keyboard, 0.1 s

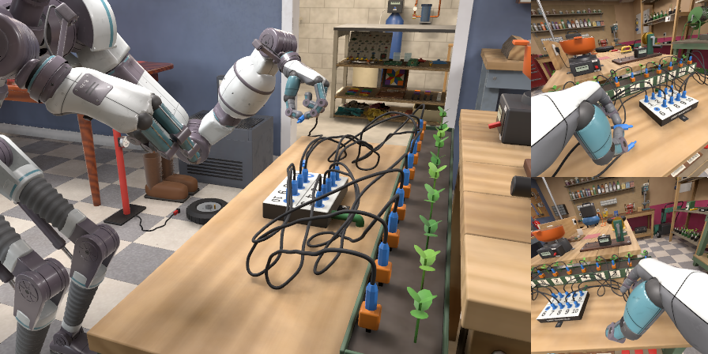R -148 213 662, 39 76 52, 81 -1 -59, 50, tips 21 9 154, 21 106 155, 9 55 93. L 99 296 1144, -9 88 -46, -84 17 51, 0, tips 25 -41 133, 27 -67 136, 9 -56 78. Base. Camera 409, 0 37 93, 100 0 0

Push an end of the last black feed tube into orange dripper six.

R> x1 L> d13 r6 w3 i2 e2 l3 x1 thumb 0 -2 0 index 0 1 -1
